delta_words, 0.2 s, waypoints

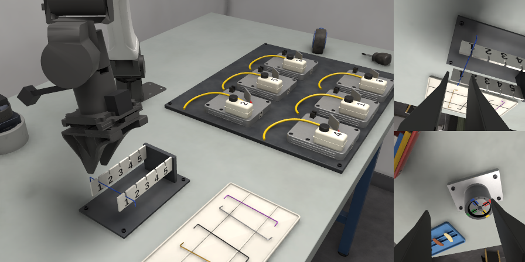R -281 360 225, 4 100 -6, 67 2 75, 75. L -152 381 503, 19 96 -21, 54 8 84, 26. Camera 483, 0 54 84, 100 -1 0

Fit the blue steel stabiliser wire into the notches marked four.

L left 1 down 6 near 2 tipaway 0
